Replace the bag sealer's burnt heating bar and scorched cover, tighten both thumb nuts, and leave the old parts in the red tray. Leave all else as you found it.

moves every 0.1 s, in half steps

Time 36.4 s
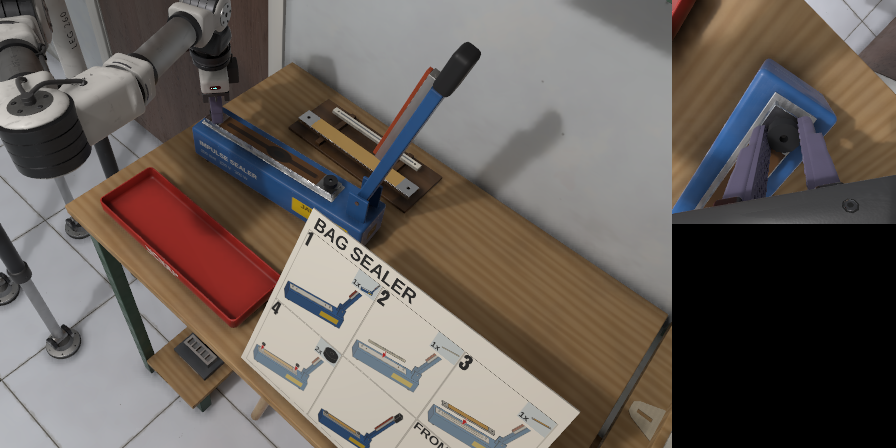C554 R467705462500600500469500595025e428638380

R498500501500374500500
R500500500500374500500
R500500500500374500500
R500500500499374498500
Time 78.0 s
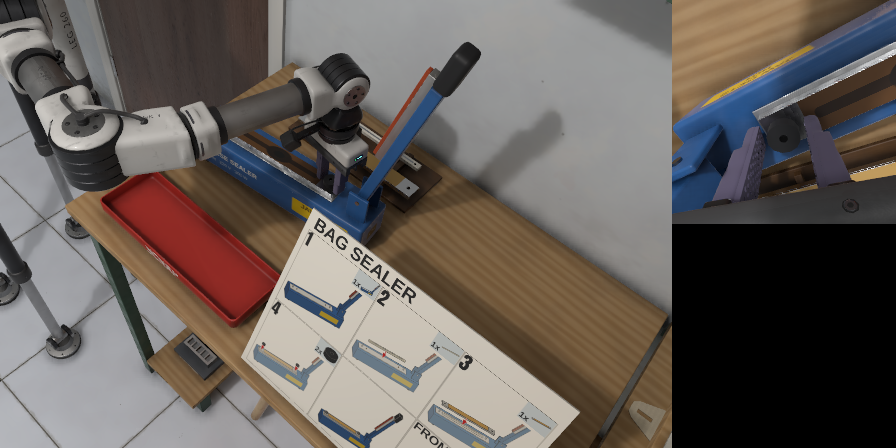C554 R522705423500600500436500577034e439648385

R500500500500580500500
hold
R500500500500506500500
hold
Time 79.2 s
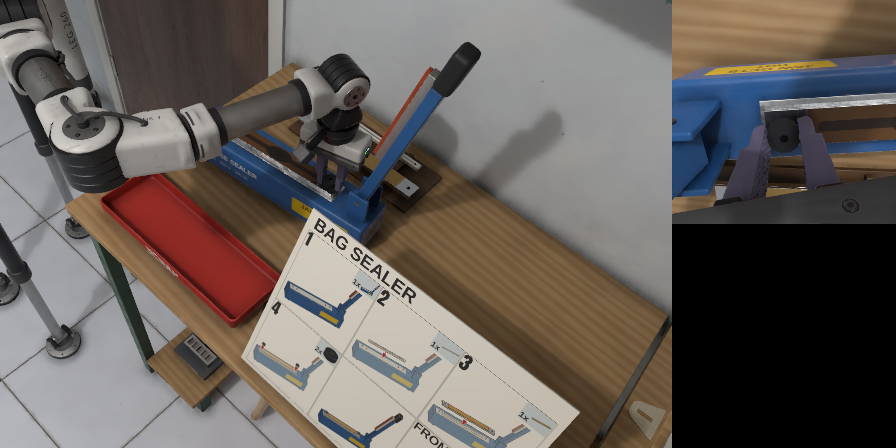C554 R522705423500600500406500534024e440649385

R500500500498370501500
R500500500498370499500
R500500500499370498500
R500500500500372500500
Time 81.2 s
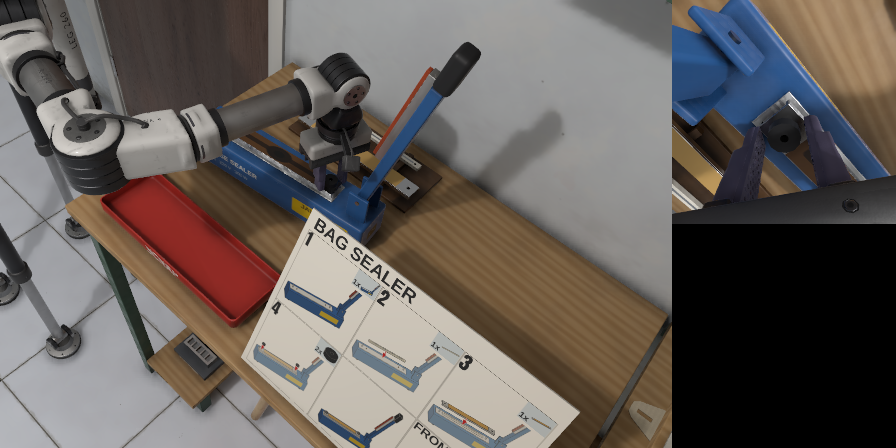C554 R522705423500600499406500465034e440650385

R500500500502628499500
R500500500502628499500e498500499
R500500500500630500500
R500500500500630500500
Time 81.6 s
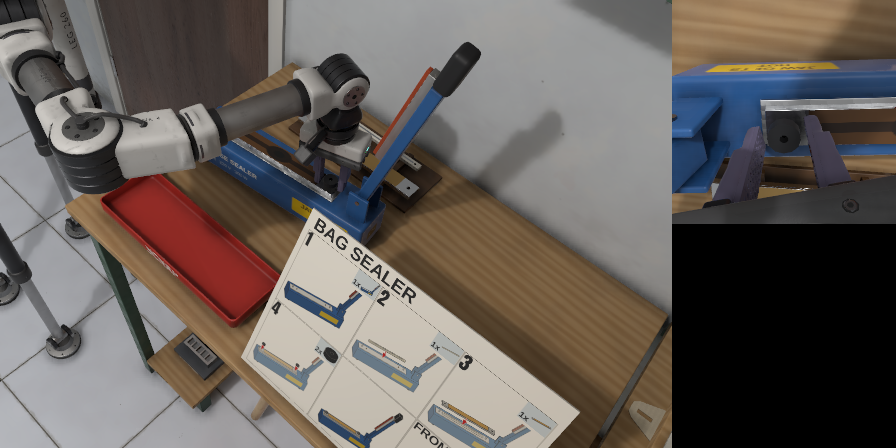C554 R522705423500600500414500551034e439649385

R500498500502630499500
R500500500502620499466
R500500500500580500500
hold
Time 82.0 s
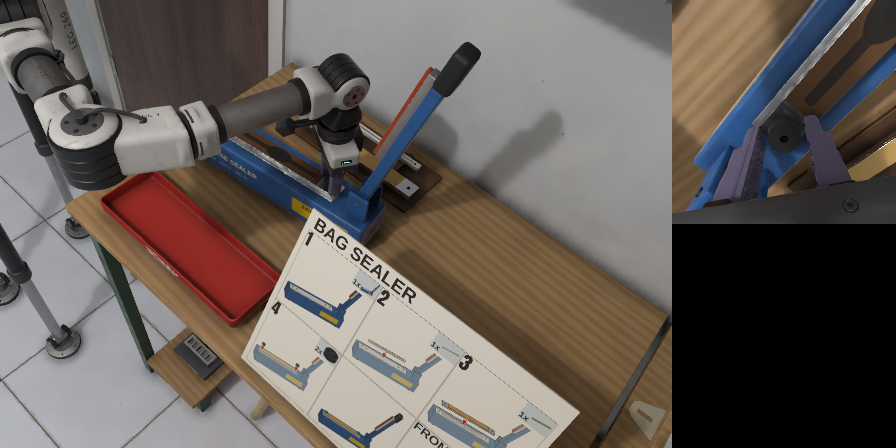C554 R522705423500600500474500597032e439648385

R500500500500506500500
hold
hold
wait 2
R500500500500450500500
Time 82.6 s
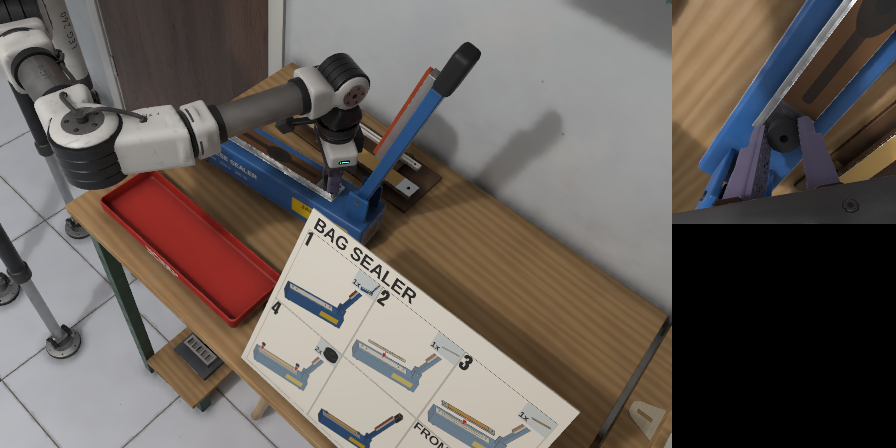C554 R522705423500600500477500597024e439648385

R500500500500400500500
R500500500500372500500
R500500500500372500500e502514499
R500500500498370501500
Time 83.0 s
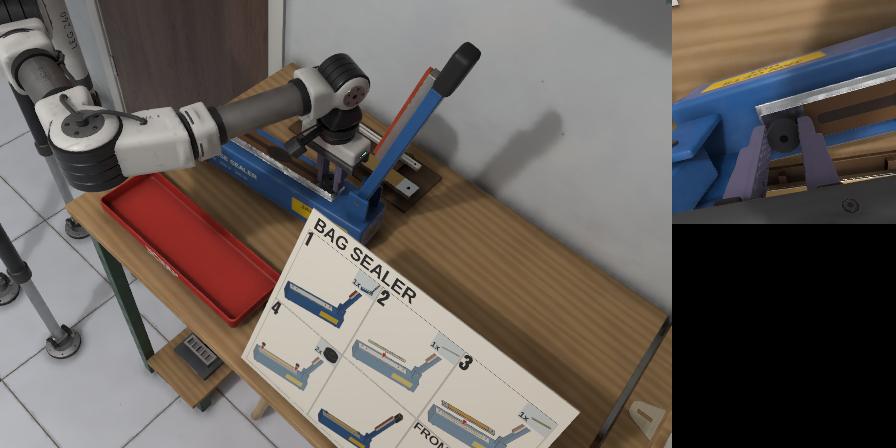C554 R522704423500600500416500554024e439649385

R500500500498370501500
R500500500498370501500
R500500500500370500500
R500500500500370500500
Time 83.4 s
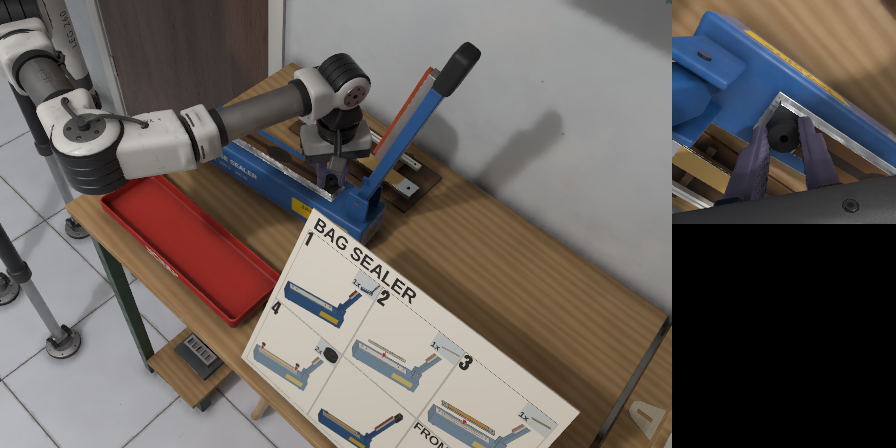C554 R522704423500600500402500479024e440650385

R500500500498372499500
R500500500498372499500
R500500500500370500500
R500500500498370501500
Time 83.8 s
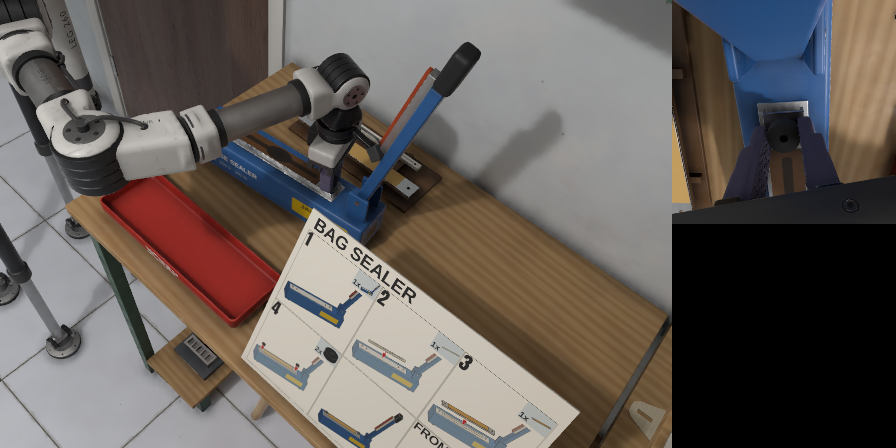C554 R522704423500600500466500406024e439651385

R500500500498378501510e500508500
R500500500500420500500
R500500500500466500500
hold
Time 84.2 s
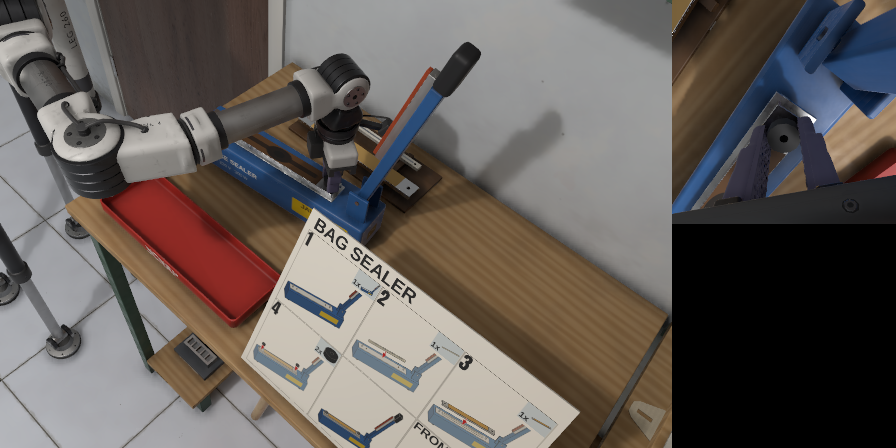C554 R522704423500600500523500403029e440652385

hold
hold
R500500500500508500500
R500500500500550500500
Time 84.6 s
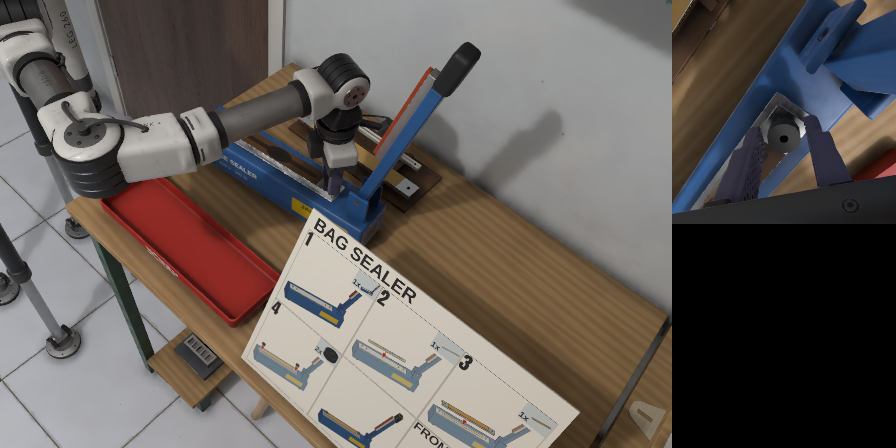C554 R522704423500600500522500402034e440652385

R500500500500596500500
R500500500500624500500
R500500500500630500500
R500500500502630499500
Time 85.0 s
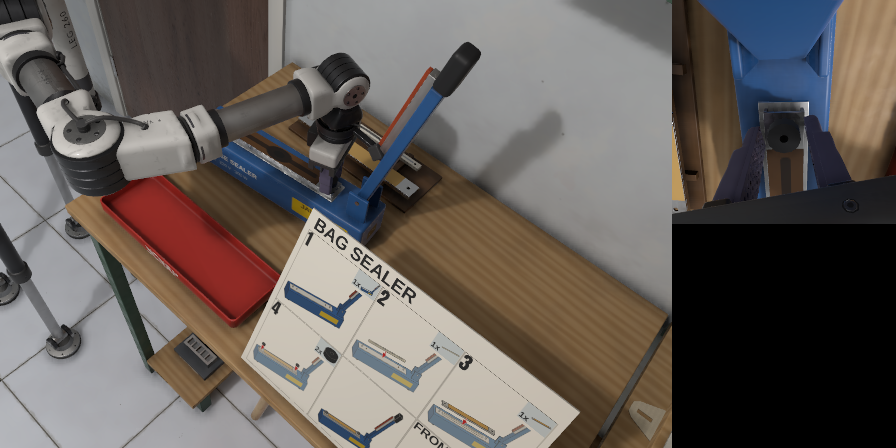C554 R522704423500600499449500414034e440650385

R500500500502628499500e498502499
R500500500502628499500
R500500500502630499500
R500500500500630500500
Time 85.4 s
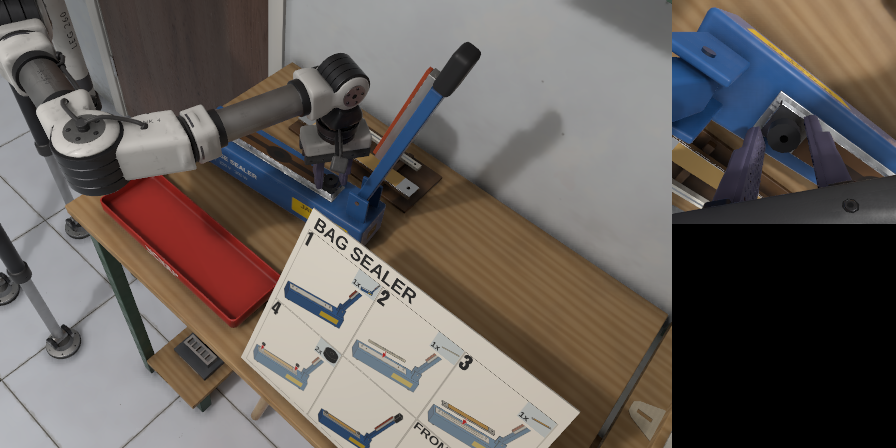C554 R522704423500600500401500486034e439650385

R500500500500630500500
R501500502502630499500
R500500500502630499500
R500500500502628499500e498500499
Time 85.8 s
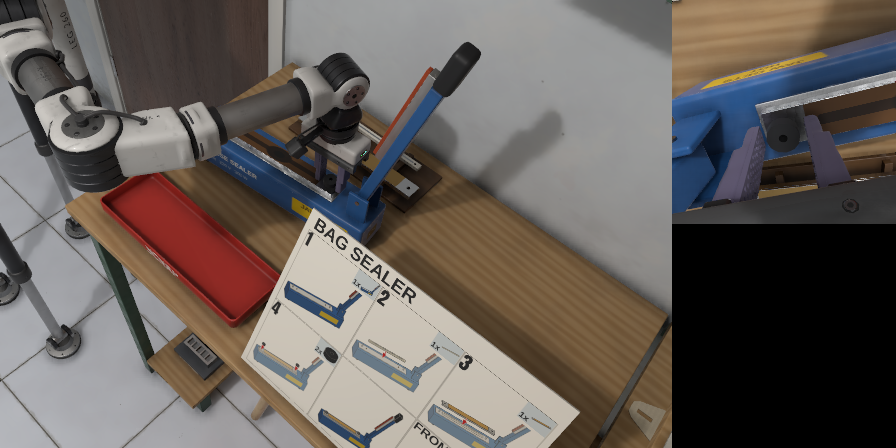C554 R522704423500600500428500569034e439649385

R500500500500620500466
R500500500500580500500
R500500500500534500500
hold
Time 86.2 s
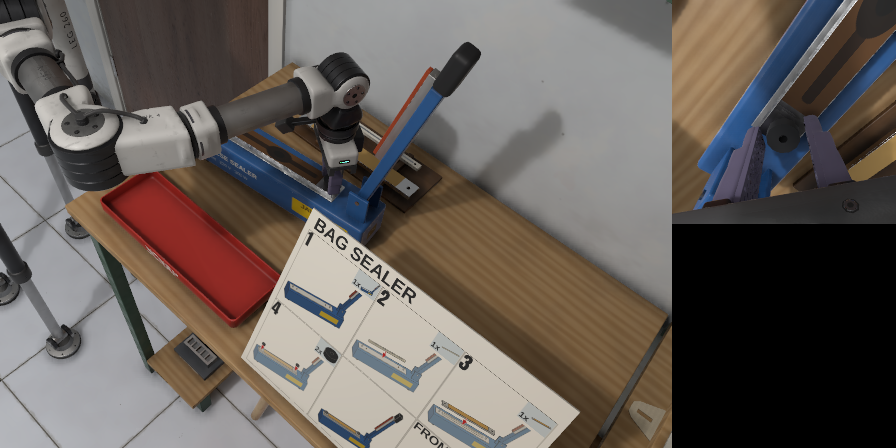C554 R522704423500600500477501597034e439648385

hold
hold
hold
hold
hold
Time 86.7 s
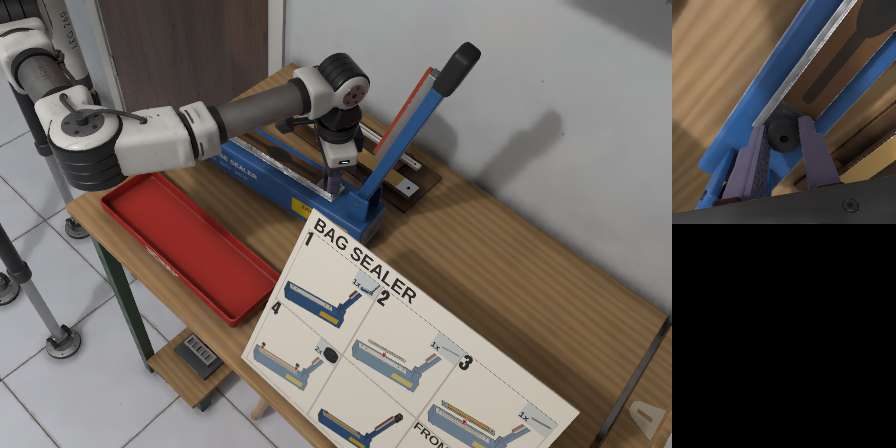C554 R522704423500600500477500597025e439648385

hold
R500500500500492500500
R500500500500450500500
R500500500500404500500
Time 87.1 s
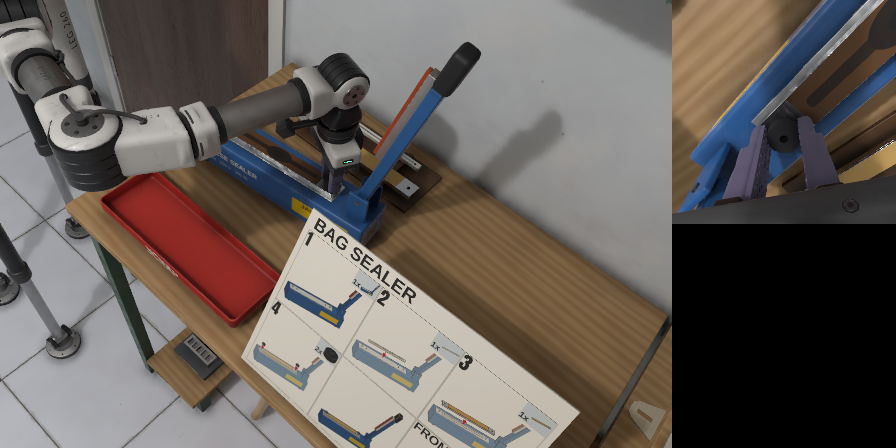C554 R522704423500600500456500590024e439648385

R500500500500378500500
R500500500498372501500
R500500500498370501500
R500500500498370501500
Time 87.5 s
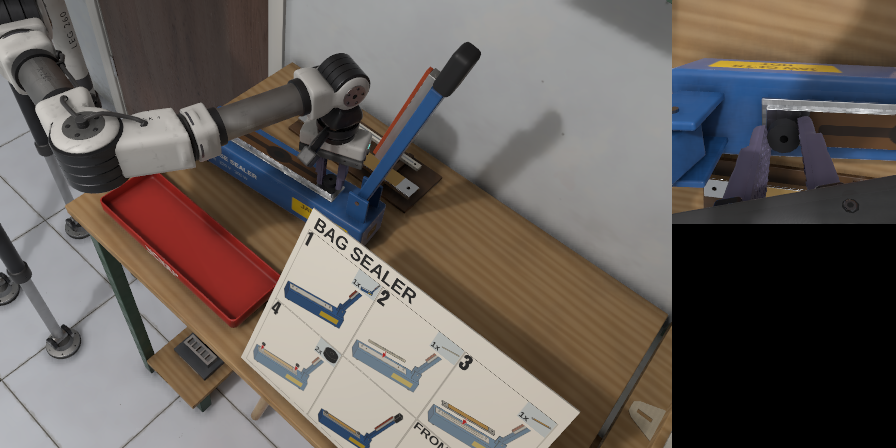C554 R522704423500600500403500523024e439649385

R500500500498370501500
R500500500498370501500
R500500500500370500500e498510499
R500500500500370500500
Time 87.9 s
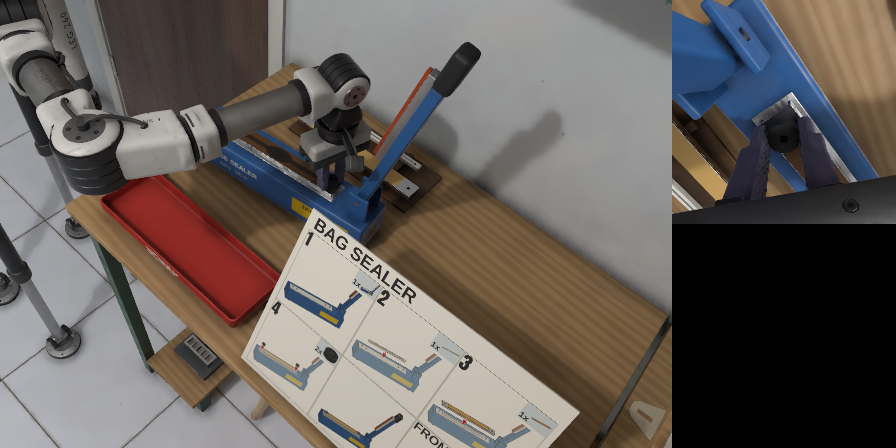C554 R522704423500600500421500438024e439650385

R500500500498372501500
R500500500498372499500
R500500500498370499500
R500500500498378501510
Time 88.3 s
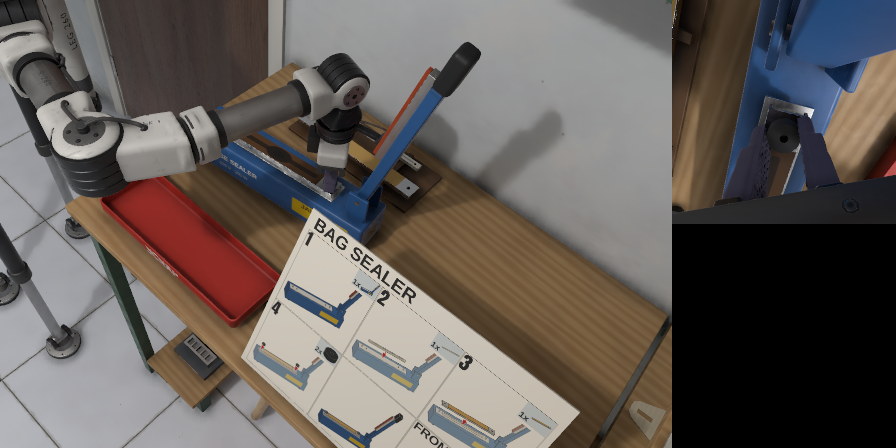C554 R522704423500600500499500400024e439651385

R500500500498420501500
hold
R500500500500494500500
R500500500500508500500
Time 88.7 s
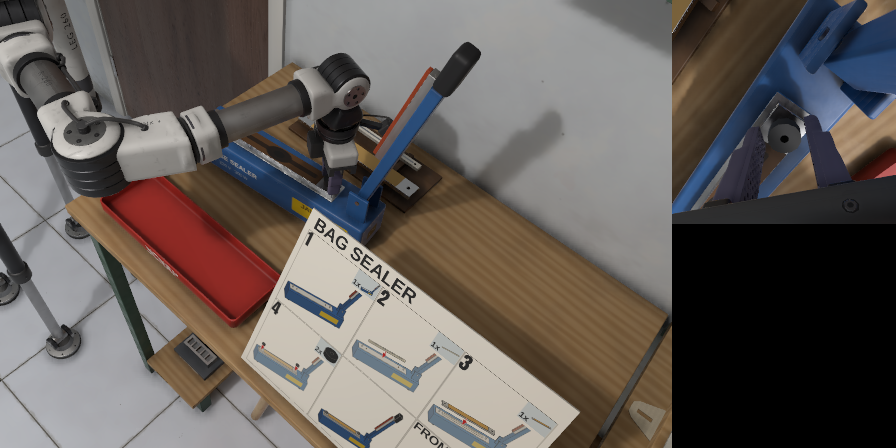C554 R522704423500600500523500403034e440651385

R500500500500550500500
R500500500500596500500
R500500500500622500500e498500499
R500500500500628500500
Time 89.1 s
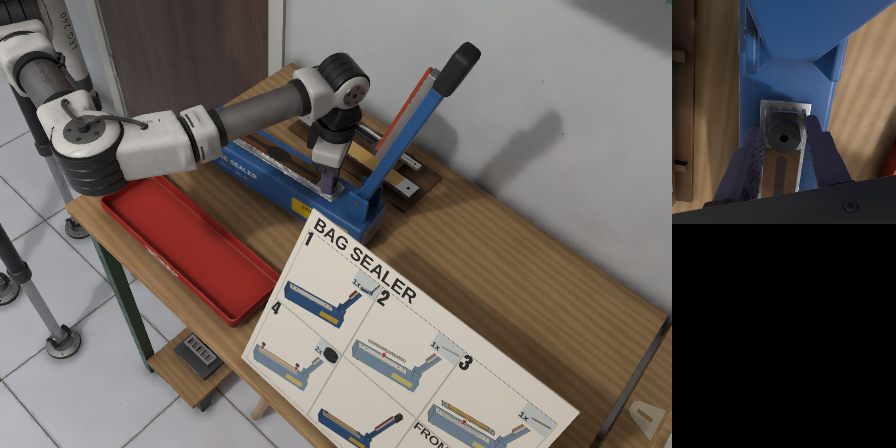C554 R522704423500600500460500409034e440651385

R500500500502630499500
R500500500502630499500
R500500500502630499500
R500500500500630500500e502498501
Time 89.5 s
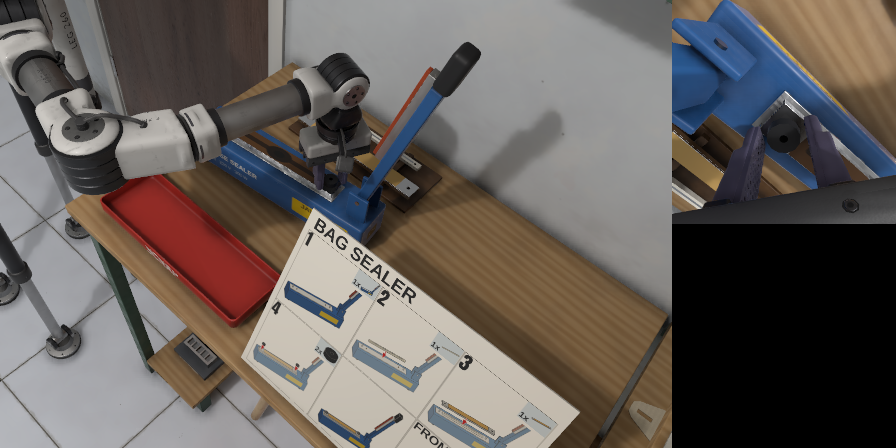C554 R522704423500600500403500475034e439650385

R500500500500630500500
R500500500502630499500
R500500500502628499500
R500498500502628499500
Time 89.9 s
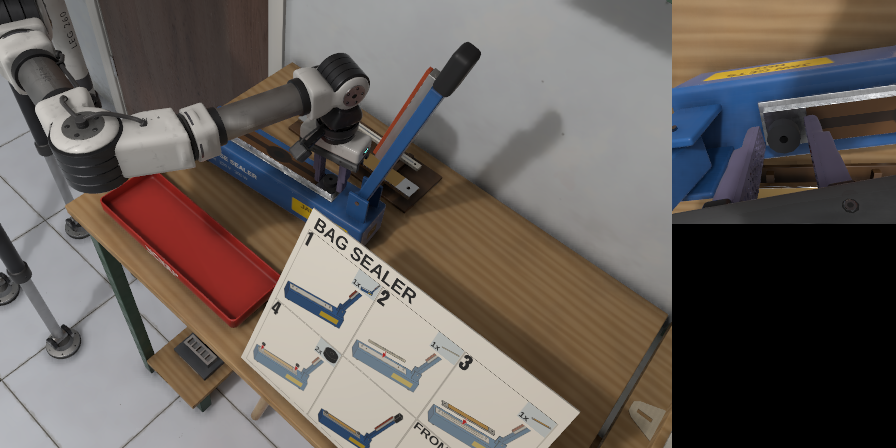C554 R522704423500600500420500560034e439649385

R500500500502630499500
R500500500500622500466
R500500500500580500500e502500501
hold
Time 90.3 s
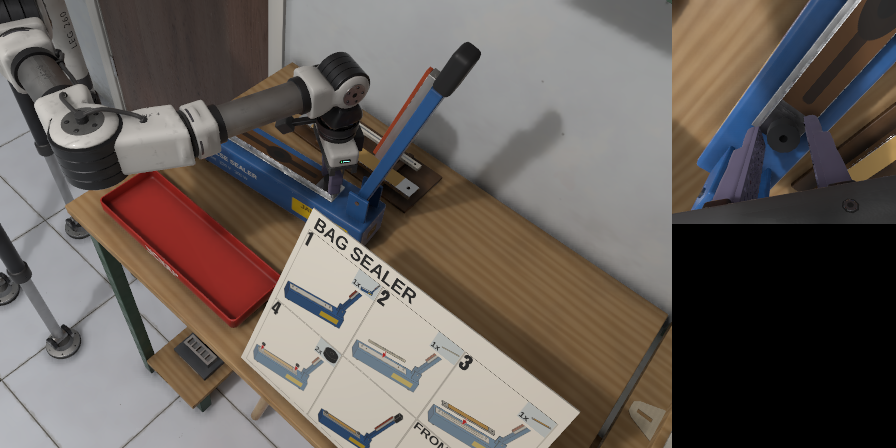C554 R522704423500600500476500597034e439648385

hold
R500500500500500500500
R500500500
R500500500500492500500
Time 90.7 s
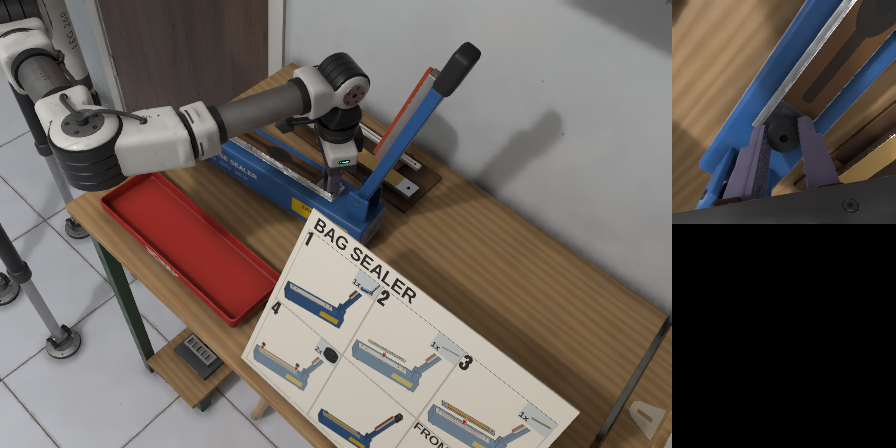C554 R522704423500600500477500597024e439648385

R500500500500450500500
R500500500500404500500
R500500500500376500500
R500500500498372501500
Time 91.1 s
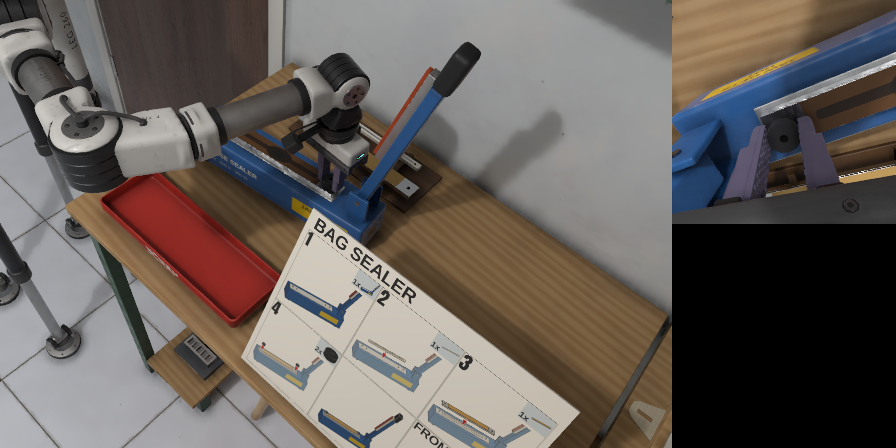C554 R522704423500600500422500563024e439649385

R500500500498372501500
R500500500498370501500
R500500500498370501500
R500500500498370501500
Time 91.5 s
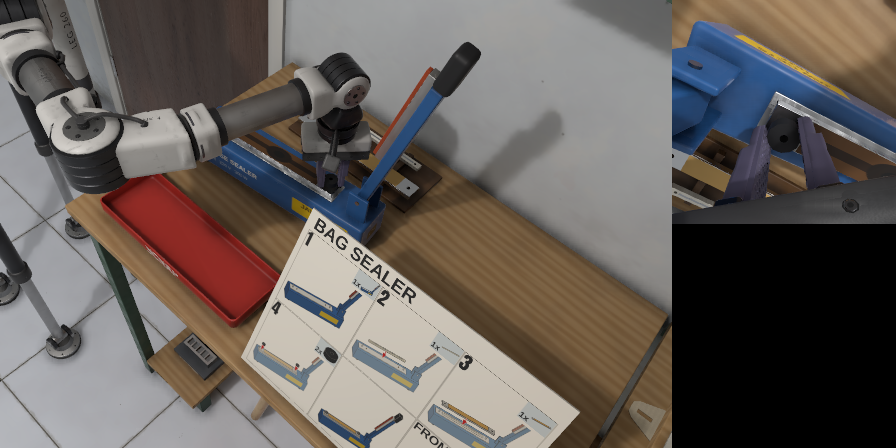C554 R522704423500600500402500479024e440650385

R500500500500370500500
R500500500500370500500
R500500500498372499500
R500500500498372499500e498510499
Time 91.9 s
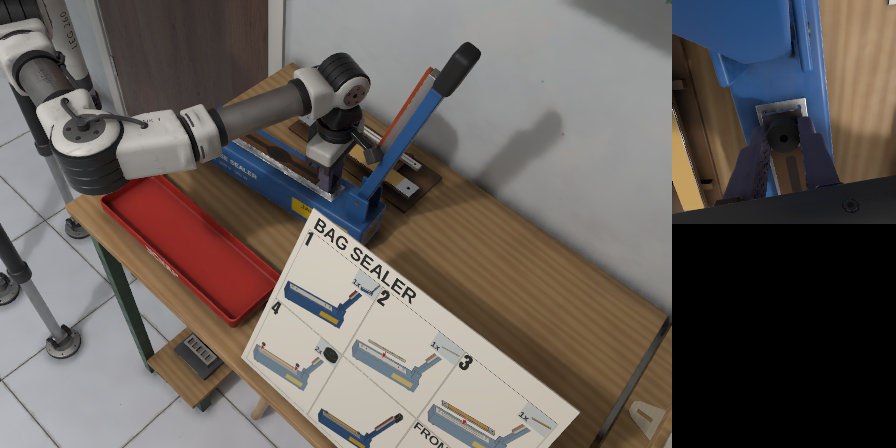C554 R522704423500600500455500410024e440650385

R500500500500370500500
R500500500498378501510
R500500500498420501500
R500500500500466500500
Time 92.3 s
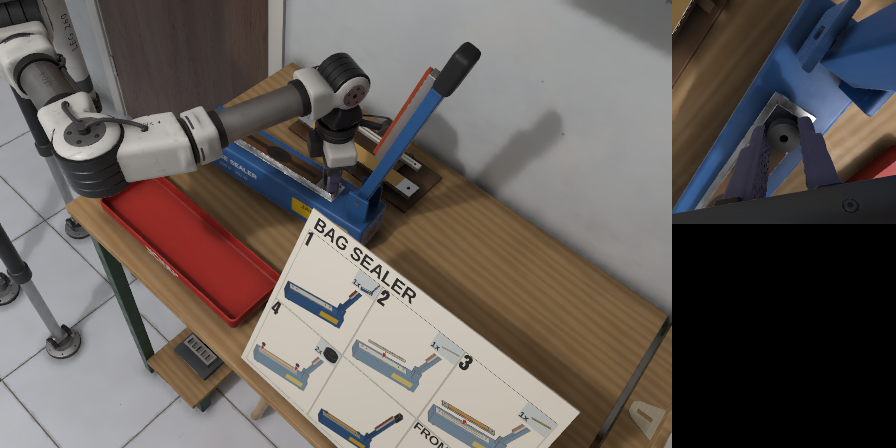C554 R522704423500600500522500403024e440652385

hold
hold
hold
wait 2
R500500500500550500500
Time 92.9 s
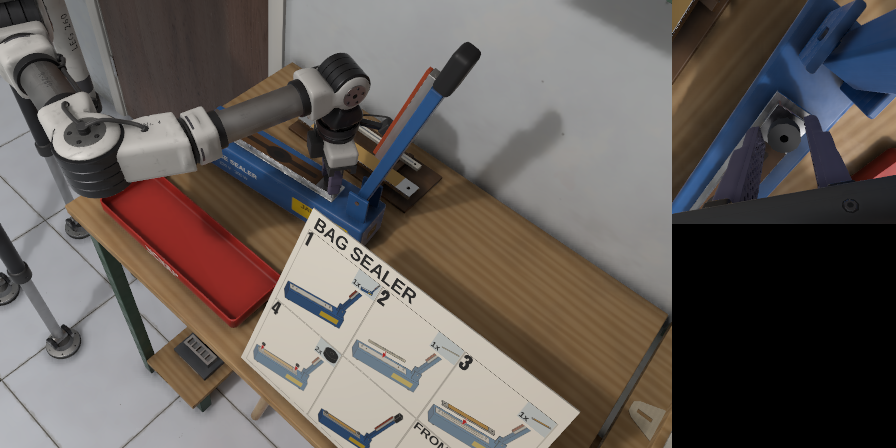C554 R522704423500600500523500403034e440652385

R500500500500600500500
R500500500500628500500
R500500500500628500500
R500500500502630499500
